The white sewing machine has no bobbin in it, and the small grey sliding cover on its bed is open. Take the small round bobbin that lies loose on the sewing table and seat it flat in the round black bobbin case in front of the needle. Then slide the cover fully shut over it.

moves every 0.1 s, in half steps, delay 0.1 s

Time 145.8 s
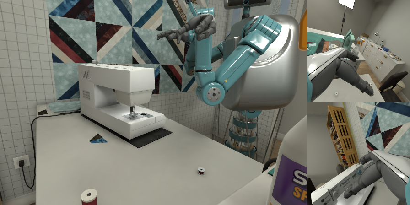C515 R519476490448543426415473545096t515488623i521606624m504606625e569515565 L521485375425549455449500586096t515512623i521394624m504394625e558533419

hold
Lm500502500
Li498500500m500519499
Li496500500m500544485
Li495500500m501555462
Lm502542456
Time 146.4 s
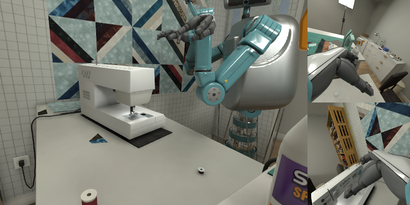C515 R519476490448543426415473545096t515488623i521606624m504606625e569515565 L521485375425549455449500586087t515512623i518395624m504427618e558533419

Li498500500m502519468
Lm501505486
Lm500502493
Li499501500m500500495
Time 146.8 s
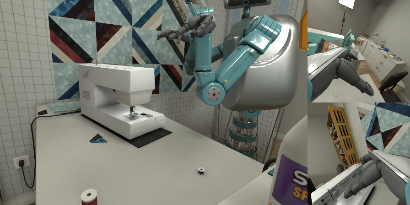C515 R519476490448543426415473545096t515488623i521606624m504606625e569515565 L521485375425549455449500586072t515512623i516395624m506456578e558533419

L496502499501500498500t500494501i499506501
L491506497500502494500t500489501i500511501e496498511
L480512491503504484500t500488501i500514498e490494522
L469520487504506476500t500489499i500513493e485488518
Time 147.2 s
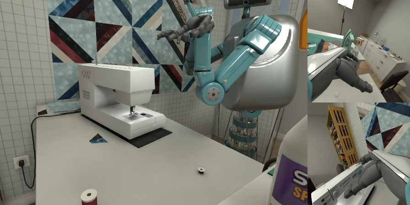C515 R519476489448543426415473545096t515488623i521606624m504606625e569515565 L519486374426551456450502586059t515504624i515404625m506456574e557533419

L459526484504506470500t500489494i500513486
L455532482504508465500t500487486i501512485
L458534481506510464500t500489484i501510490
L460534480506514464500t500491488i501510496
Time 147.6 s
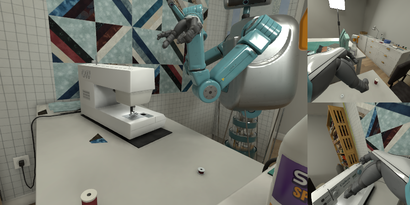C515 R519476490448543426415473545096t515488623i521606624m504606625e569515565 L511492371438569462456510589034t516488616i516422610m506456574e554531421

L464536481506518466500t501490494i501509499
L468538482505520468500t502490498i501506500
L472540482505522468500t500498499i500504499
L479540482504524470500t500494497i501509496m500500498
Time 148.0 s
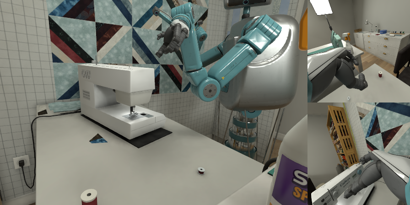C515 R519476490448543426415473545096t515488623i521606624m504606625e569515565 L504501367453584472470515594018t517477607i517432608m506456574e552529418

L483542483504526472500t500500499i500501500m500500501
L486544485505526474500t501498500m500500501e506506496
L490544486503528473500t500498500i500501500m500500501e507506505
L493544489502530475500t500498501i499498501
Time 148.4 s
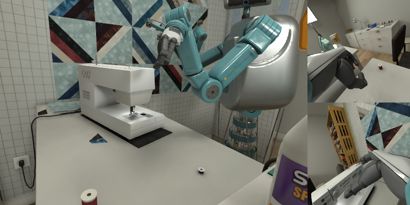C515 R519476489448543426415473545096t515488623i521606624m504606625e569515565 L502510364467593482492516598015t517475606i517434608m506457574e553529415

L500546489500530477500i500498500
L504546489499532478500
L506546489498532480500
L510544491498532482500
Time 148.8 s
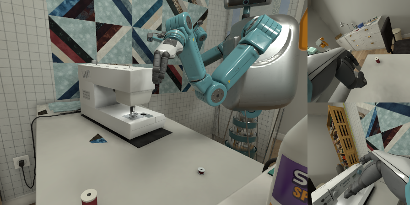C515 R519476489448543426415473545096t515488623i521606624m504606625e569515565 L502520362481597488517515597014t517473607i517432607m506457574e557532413

L513544494496534482500
L515546495496534482500
L517546493493534483500
L521546495493534483500
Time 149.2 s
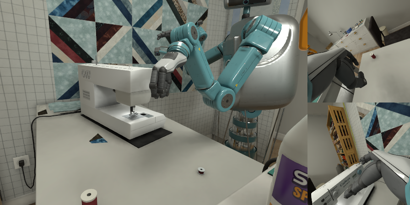C515 R519476490448543426415473545096t515488623i521606624m504606625e569515565 L505530361491599489542514590014t517473607i517432607m506457574e564536410

L523544495493534485500
L525544496490534486500
L526544498490534486500
L528544499490534486500
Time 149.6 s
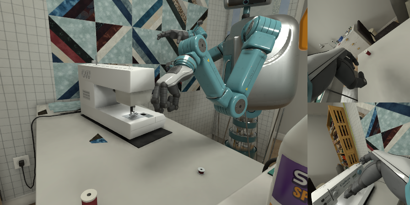C515 R519476490448543426415473545096t515488623i521606624m504606625e569515565 L510539359499599483564513575014t517473607i517432607m506457574e575541407

L530544498488534485500
L532542499486532487500
L532542500485532488500e580508471
L534542501485532488500e583502468
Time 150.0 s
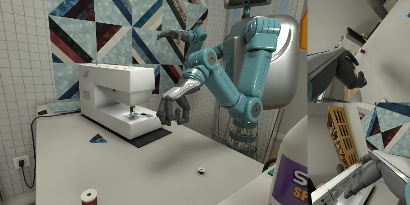C515 R519476490448543426415473545096t515488623i521606624m504606625e569515565 L517548359504596474582512556014t517473607i517432607m506457574e589545405

L536542500484534486500
L537542502483534488500
L537542502483532488500
L537540502481530489500
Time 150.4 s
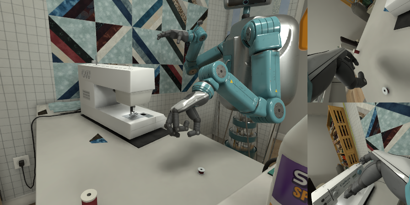C515 R519476490448543426415473545096t515488623i521606624m504606625e569515565 L523556359505593463593510536014t517473607i517432607m506457574e606545399

L537540502479530488500
L539540503479530488500
L537538502480528491500
L535536502482526492500
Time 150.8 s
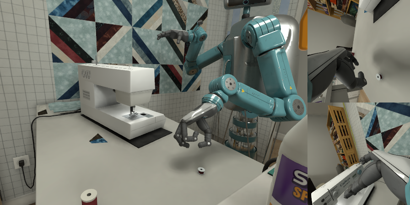C515 R519476490448543426415473545096t515488623i521606624m504606625e569515565 L532565359502584447599504511014t517473607i517432607m506457574e622542398

L529530502486522493500
L521520501491514495500
L510510501495508496500
hold
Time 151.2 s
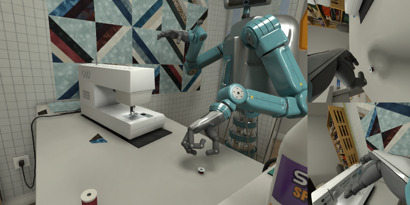C515 R519476490448543426415473545096t515488623i521606624m504606625e569515565 L537570359498579439600500497014t517473607i517432607m506457574e632538397

hold
hold
L500500500
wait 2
L499508496
L501518492
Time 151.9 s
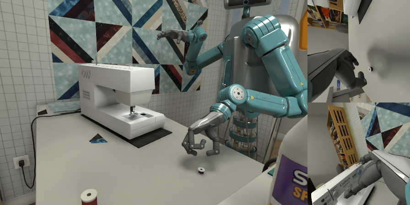C515 R519476490448543426415473545096t515488623i521606624m504606625e569515565 L538570359498579439600500497014t517473607i517432607m506457574e633538397

L500528489
L500532489
L499532491
L499528496
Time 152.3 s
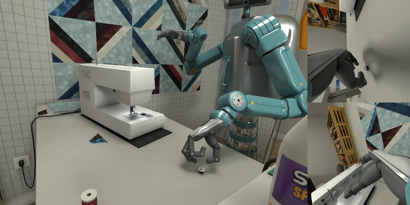C515 R519476490448543426415473545096t515488623i521606624m504606625e569515565 L538576357498579439600500497014t517473607i517432607m506457574e633538397

L501524498
L500518500
L500510500
hold
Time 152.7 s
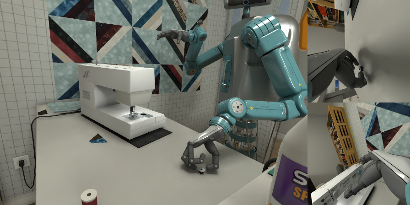C515 R519476490448543426415473545096t515488623i521606624m504606625e569515565 L537581356498579439600500497014t517473607i517432607m506457574e632538398

hold
L500500500
hold
hold
Lt501495500i500505500
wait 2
Li501505500
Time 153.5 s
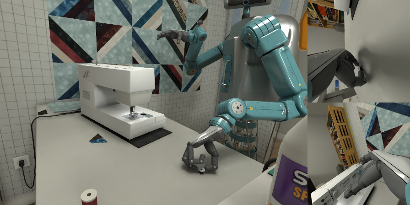C515 R519476490448543426415473545096t515488623i521606624m504606625e569515565 L537581356498579439600500497008t518469607i518436608m506457574e632538398

Li501505500
Lt500503500i500501500
Lt500500498i500501498m500500499
Lt500497497i500503497m500500497
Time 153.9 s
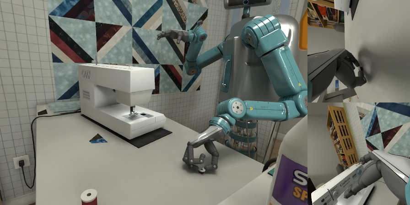C515 R519476490448543426415473545096t515488623i521606624m504606625e569515565 L537581356498579439600500497008t518470607i518438608m506457574e632538398

Lt500496498i501504498
Lt500495498i501505498m500500497
Li501506498m500500497
Lm500500497
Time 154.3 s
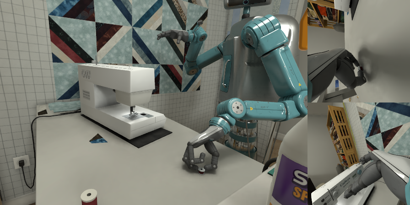C515 R519476490448543426415473545096t515488623i521606624m504606625e569515565 L537581356498579439600500497007t518469606i518438607m506457571e632538398

Lm500500497
L500498500t500498499i501505498m500500497
L500488500t500499500i501504499m500500497
L500474500m500499498
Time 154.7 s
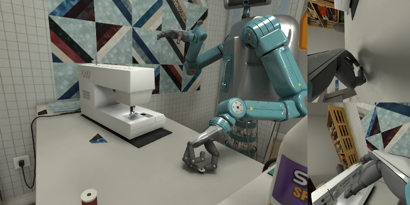C515 R519476490448543426415473545096t515488623i521606624m504606625e569515565 L537580356498579439600500497007t518469606i518438608m506456567e632538398

L496456505
L493442513500502500500m500500501
L488446530500510500500
L482458547500520500500
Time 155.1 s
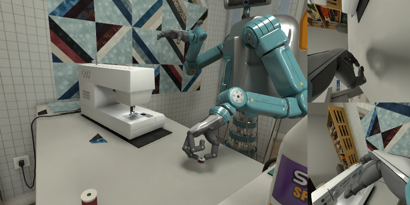C515 R519476490448543426415473545096t515488623i521606624m504606625e569515565 L537572357498579439600500496007t518469607i518439608m506456565e632537396

L472470569500528500500
L465474583500534500500
L461476594500538500500
L460476596500538500500i500503498
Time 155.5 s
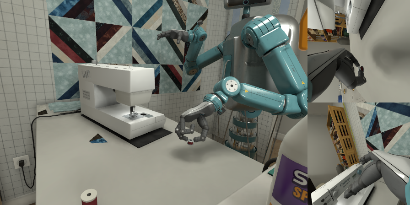C515 R519476490448543426415473545096t515488623i521606624m504606625e569515565 L531565371486579440597500478007t518469607i518439608m506456566e631536392

L460476596502538501500t500498498
L458476596502538501500i500504498m500500499
L458476596500538500500t500497498
L458476596500538500500i501505497m500499498
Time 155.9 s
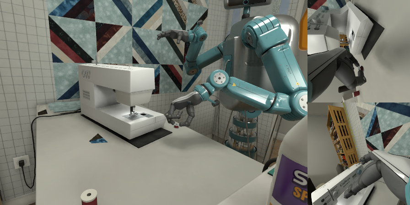C515 R519476490448543426415473545096t515488623i521606624m504606625e569515565 L520559394468579447586500449007t518469607i518438608m506456566e624537388

L459476594502538501500i501505498m500499498
L458478591502536501500m500499498
L453482587500528500500t500496498
L446484581501518498500i501506497m500500499e415518532
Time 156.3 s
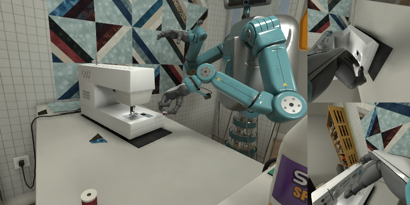C515 R519476489448543426415473545096t515488623i521606624m504606625e569515565 L511554414456578457570500428007t518469607i518438608m506455564e610538385

L437488571503502499500e414524557
L434492562502490501500t499494498i501507497e420524572
L449496544502488501500t499496498i501506498
L467496527500492500500t499497498i501505498
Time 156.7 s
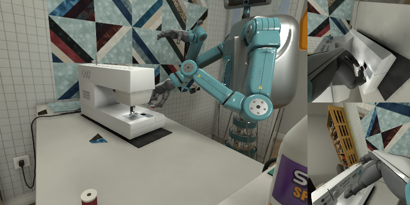C515 R519476489448543426415473545096t515488623i521606624m504606625e569515565 L500552427456579457569500428007t518469607i518439608m506455563e592542395

L485498512i501504498m500500501
Lt500498499m500500502
hold
Lm500501502
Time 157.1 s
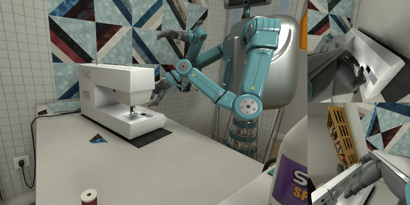C515 R519476490448543426415473545096t515488623i521606624m504606625e569515565 L495552430457579456572499430007t518469607i518439608m506455564e586543400

hold
L500500500
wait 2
L491508497
L483518494
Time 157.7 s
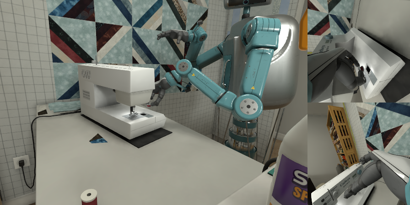C515 R519476490448543426415473545096t515488623i521606624m504606625e569515565 L495552430457579456572500430007t518469607i518439608m506456566e587543400

L475526491
L475528491
L481526493
L489520494
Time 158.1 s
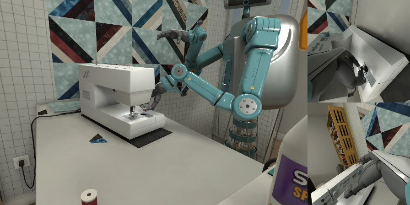C515 R519476490448543426415473545096t515488623i521606624m504606625e569515565 L490557428457579456572500430007t518469607i518439608m506456566e586543400

L497512497
hold
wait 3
L499500502
L499502502
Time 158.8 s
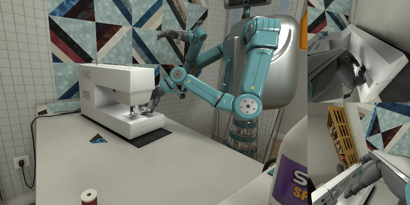C515 R519476489448543426415473545096t515488623i521606624m504606625e569515565 L490559428457579456572500430007t518469607i518439608m506456566e586543400

L499504502
L500506500
L500508500
L500510500
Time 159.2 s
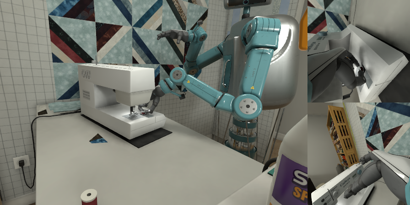C515 R519476490448543426415473545096t515488623i521606624m504606625e569515565 L490560428457579456572500430007t518469607i518439608m506456566e586543400

hold
L500504500
hold
hold
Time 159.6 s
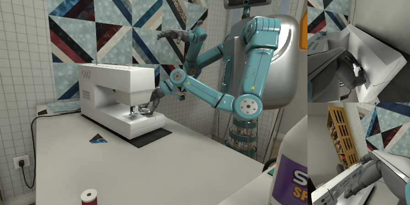C515 R519476490448543426415473545096t515488623i521606624m504606625e569515565 L490561428457579456572500430007t518469607i518439608m506456566e586543400

Lt500499499i500502499
Lt501500500i500501500
Lt500501500i500499500
Lt500502500i500498500
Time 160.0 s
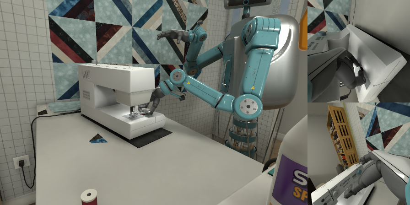C515 R519476490448543426415473545096t515488623i521606624m504606625e569515565 L490561428457579456572500430007t517469607i518439608m506456566e586543400

Lt500503501i500497500
Lt500504501i500496500
Lt500506500i500494500
Lt500506500i499495500
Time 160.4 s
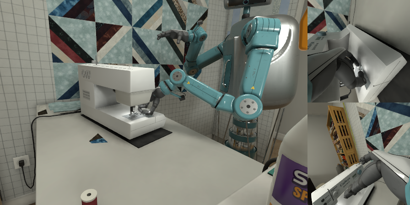C515 R519476490448543426415473545096t515488623i521606624m504606625e569515565 L490561428457579456572500430010t517471607i518436608m506456566e586543400

Lt500505500i499496500
hold
Lt501499500m500500508
Li500502500
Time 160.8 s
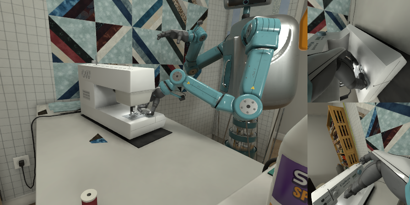C515 R519476490448543426415473545096t515488623i521606624m504606625e569515565 L490562428457579456572500430018t516477606i517431608m506456566e586543400

Lt500497499i500503499m500500504
L500502500m500500497
Lt500498499i500502499m500500497
L501500498501498503500i500502500m500500497
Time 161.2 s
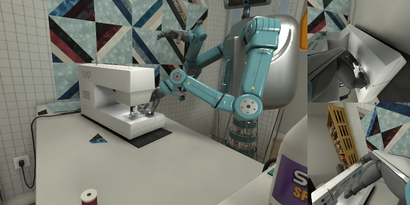C515 R519476490448543426415473545096t515488623i521606624m504606625e569515565 L490562428457579456572500430014t517474606i517434607m506456570e587543400

L502496494503498503500t500499500m500500497
L504494489504500506500t501500501i500498501m500500505
L505500487504502506500
L503508491505500504500
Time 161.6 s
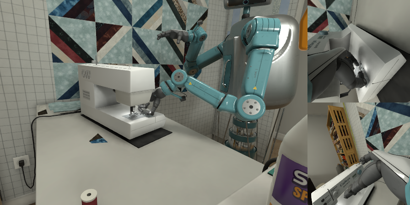C515 R519476490448543426415473545096t515488623i521606624m504606625e569515565 L490561427455579457572503431013t517473606i518434607m506457571e588543399

L495508502
L487506512t500501501
L481506519
L478506522
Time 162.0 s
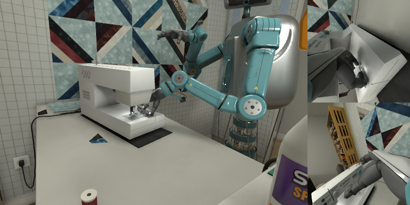C515 R519476489448543426415473545096t515488623i521606624m504606625e569515565 L489562427455579458572505431014t516474606i518432607m506456574e589543399

L476506521
L476506521t502500501
L479506518
L482506515
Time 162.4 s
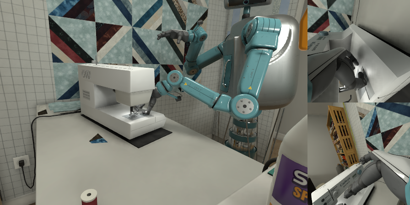C515 R519476490448543426415473545096t515488623i521606624m504606625e569515565 L485562432455579458572505431015t516474606i518432607m506456574e585543403

L488506511t502500501
hold
Lt502498500
hold
Lt502497499
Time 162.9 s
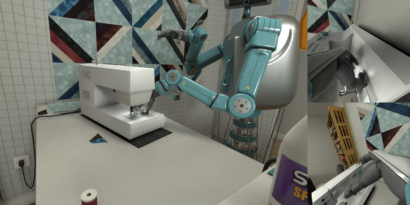C515 R519476489448543426415473545096t515488623i521606624m504606625e569515565 L484561433455579458572505431017t517476607i518432607m506456574e583543404

L495506502498500499500t502496499
L499498502495500496500t503495499
L511480506496500494500
L527454514497500497500t502495499
L542438525t500499499
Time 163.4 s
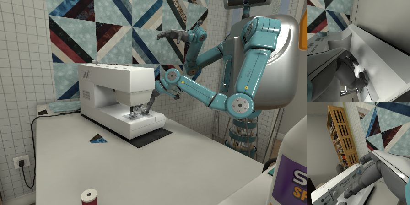C515 R519476489448543426415473545096t515488623i521606624m504606625e569515565 L484561433456579457572502431016t518475607i518432607m506456574e581543405

L547438535498500499500t498501500
L542448536t498502500
L531464528
L518480515
